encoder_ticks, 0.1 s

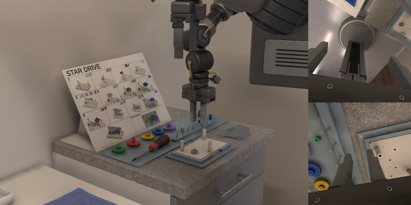R joints 83 51 -121 116 -57 -19 77, 390 -348 77, 0 1 -100, -96 29 0, 26. L joints 119 5 -86 133 -74 25 -137, 315 38 394, 0 0 -100, 0 -100 0, 110. Torso joints 925. Camera -27 1119 593, 35 -89 -29, -93 -37 0
2991,2629,667,3363,1397,1831,2924,26,3398,2103,1068,3564,1209,2327,489,110,925

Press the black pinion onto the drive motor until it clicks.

3008,2700,655,3293,1422,1884,2793,26,3398,2103,1068,3563,1209,2328,488,110,925
